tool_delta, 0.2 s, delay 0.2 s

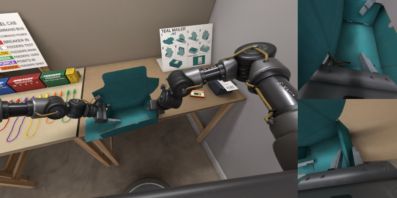R 19 566 398, -33 87 37, 94 25 25, 30. L -181 592 379, 76 60 24, 26 5 -97, 78. Base. Camera 612, 0 77 64, 100 0 0

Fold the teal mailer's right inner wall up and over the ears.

R512506509478501490483 L492501505500498502499 B500500500
